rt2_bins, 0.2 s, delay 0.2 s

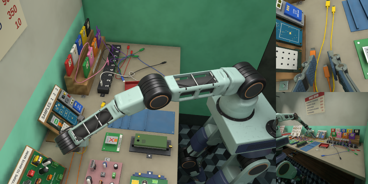R 658 -107 46, -12 -64 -76, -98 19 0, 30. Base. Camera 547 647 1044, -13 -69 -71, -98 18 0

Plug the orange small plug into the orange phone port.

0 127 125 125 128 128 128 253 128 128 128
